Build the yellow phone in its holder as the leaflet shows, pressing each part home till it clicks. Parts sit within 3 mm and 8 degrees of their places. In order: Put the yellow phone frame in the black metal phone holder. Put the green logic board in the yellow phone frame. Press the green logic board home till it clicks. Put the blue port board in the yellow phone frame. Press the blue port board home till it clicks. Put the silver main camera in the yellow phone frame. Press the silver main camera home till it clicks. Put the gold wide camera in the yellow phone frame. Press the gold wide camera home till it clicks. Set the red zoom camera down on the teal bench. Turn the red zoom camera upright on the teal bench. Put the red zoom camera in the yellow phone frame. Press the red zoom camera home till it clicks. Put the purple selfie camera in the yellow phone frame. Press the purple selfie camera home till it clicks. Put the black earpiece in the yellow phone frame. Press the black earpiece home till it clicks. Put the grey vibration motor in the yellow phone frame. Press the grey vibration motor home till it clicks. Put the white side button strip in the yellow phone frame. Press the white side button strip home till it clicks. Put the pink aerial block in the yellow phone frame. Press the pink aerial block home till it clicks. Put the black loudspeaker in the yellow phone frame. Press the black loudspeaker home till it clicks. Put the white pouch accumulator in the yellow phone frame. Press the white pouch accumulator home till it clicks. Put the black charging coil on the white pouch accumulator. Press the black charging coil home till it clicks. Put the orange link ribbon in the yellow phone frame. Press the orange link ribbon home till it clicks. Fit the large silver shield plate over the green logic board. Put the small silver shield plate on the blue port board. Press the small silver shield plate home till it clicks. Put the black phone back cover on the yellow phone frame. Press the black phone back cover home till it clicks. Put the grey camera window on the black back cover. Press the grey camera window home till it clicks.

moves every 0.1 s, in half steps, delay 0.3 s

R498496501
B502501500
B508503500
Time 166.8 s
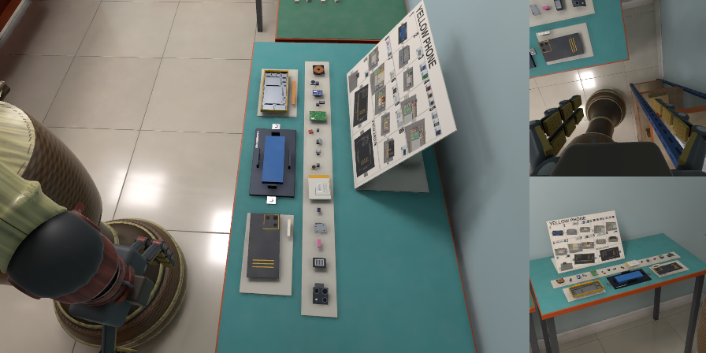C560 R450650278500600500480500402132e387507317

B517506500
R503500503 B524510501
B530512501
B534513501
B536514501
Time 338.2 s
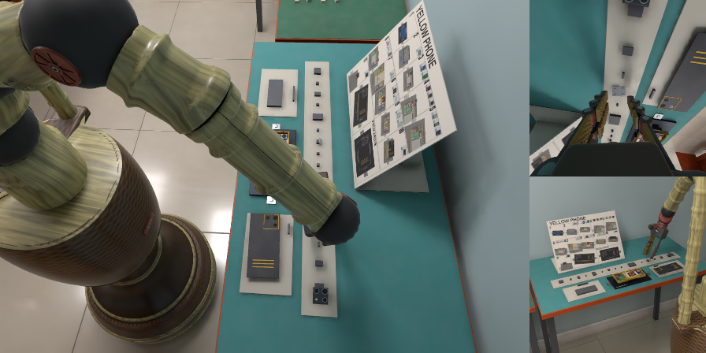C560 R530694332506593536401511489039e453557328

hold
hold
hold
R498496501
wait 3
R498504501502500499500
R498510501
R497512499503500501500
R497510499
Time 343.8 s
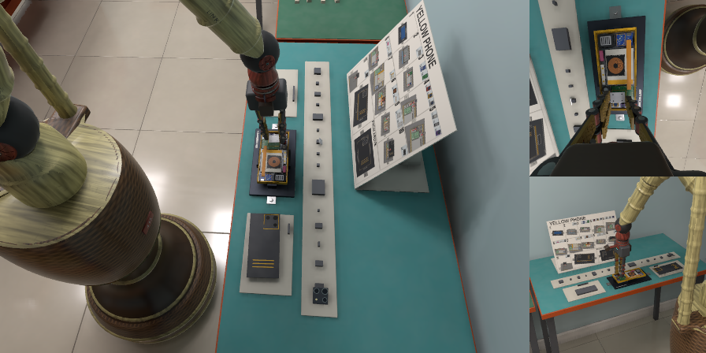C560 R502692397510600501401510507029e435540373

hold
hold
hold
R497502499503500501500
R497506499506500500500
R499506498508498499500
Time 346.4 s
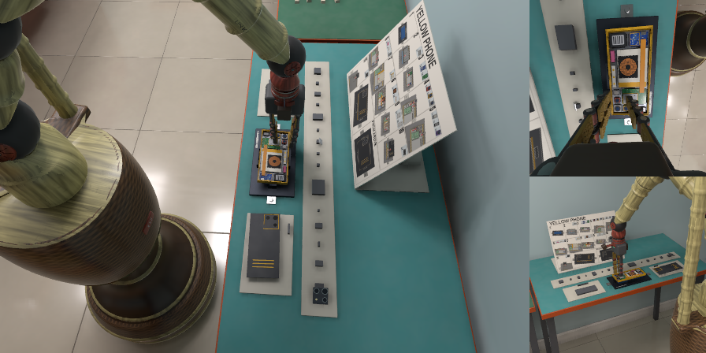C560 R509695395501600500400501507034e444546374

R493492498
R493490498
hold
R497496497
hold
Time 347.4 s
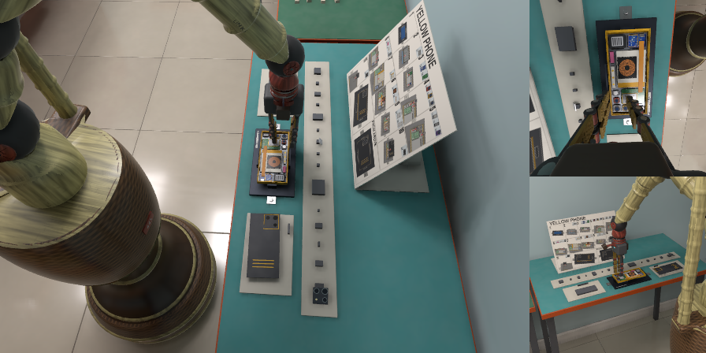C560 R509694395501600500400501507034e443546373

R537482504507434521500
R548490505513420525500
R548496505515416527500
R548496505521416525500
R546496506525418523500
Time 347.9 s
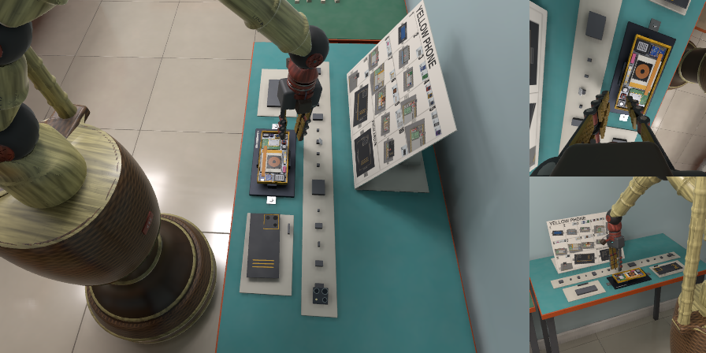C560 R517689396486599501409487461033e451552373

R546496506529420522500
R544500504530424521500
R539506502528436520500
R528512503524450515500
R518516502518468509500
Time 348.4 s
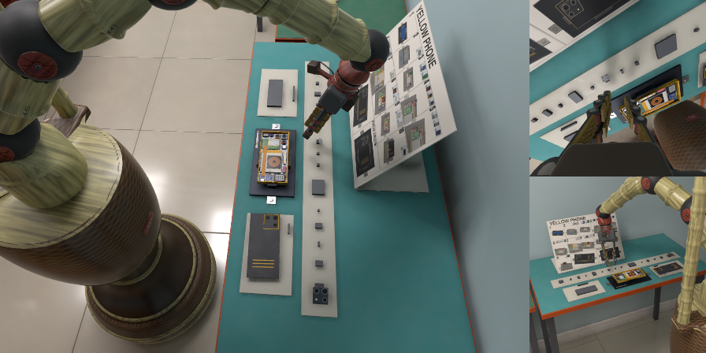C560 R529689398465593503459487410027e465567374

R506516500510482505500
R499512498
R499506498
R499502498
R497502499
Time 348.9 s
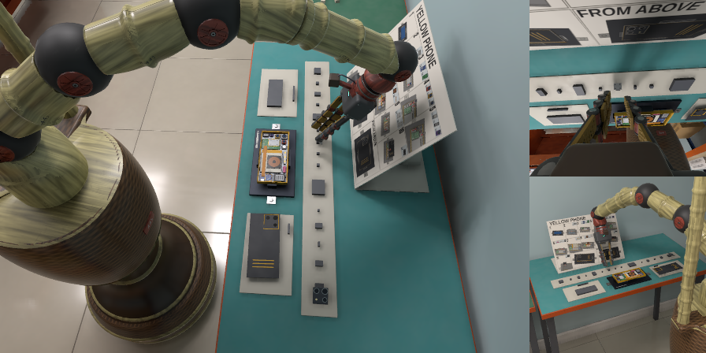C560 R535693399453588503493500400027e475585374

hold
R497498499
hold
hold
hold
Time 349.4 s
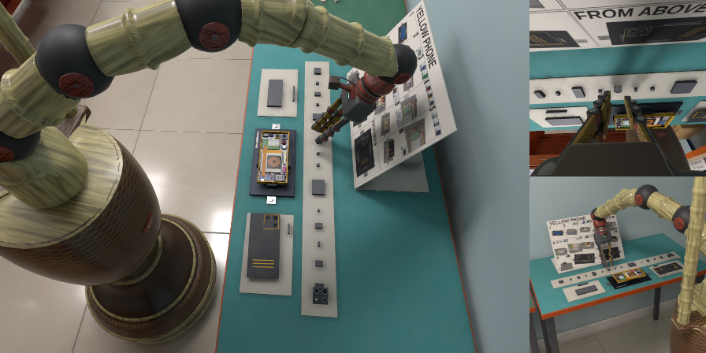C560 R536694399453588503492500400027e476587374

hold
hold
R495496497
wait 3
R497504499
R497514499
R497518497
R497514497
R496508499
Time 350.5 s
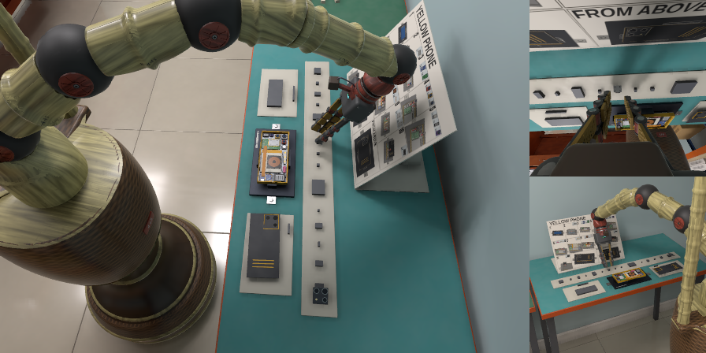C560 R536695399453588503492500400027e476587374

R496504499
hold
hold
R497498499500500500485
hold
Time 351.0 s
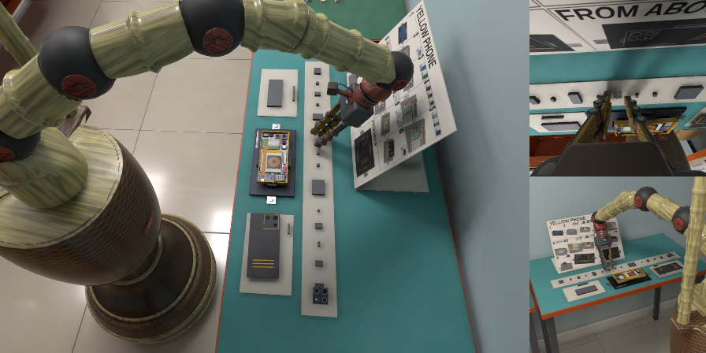C560 R535699399453588503492500400027e476589375

hold
hold
hold
R497496497
R497496497
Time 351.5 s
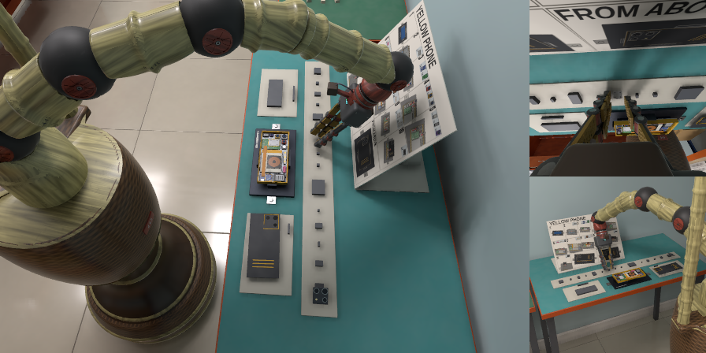C560 R535699399453588503492500400026e477589375

hold
R497496499499500498493
hold
hold
hold
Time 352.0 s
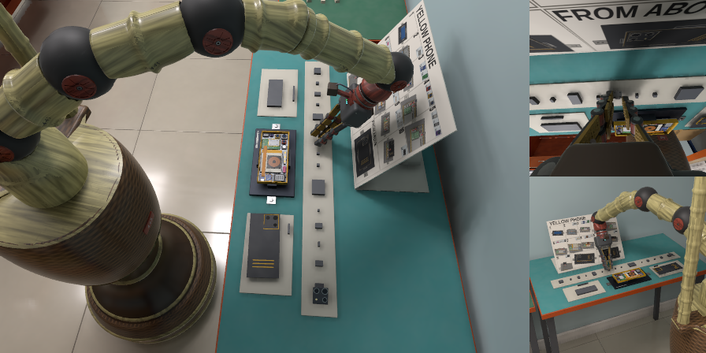C560 R535699398453588503492500400017e477589375

R497496499502500499504
hold
hold
R495476497
R489456493499500498500
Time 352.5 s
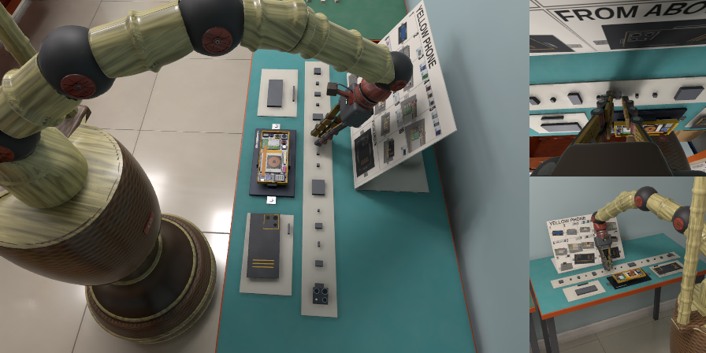C560 R536699399454589504492500400017e476589375

R471448476499500490500
R446454459499500484500
R432462447499500477500
R423478441497500473500
R416492438497498472500
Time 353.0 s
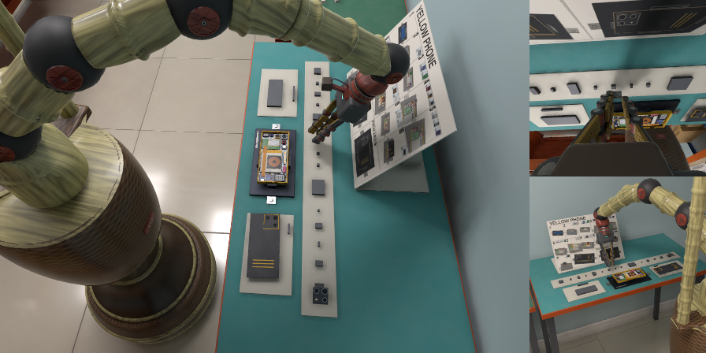C560 R532692395458591503492500400017e472579373

R409498431496498470500
R406498426495498468500
R414498432496500470500
R429502446498500475500
R452508463497500486500
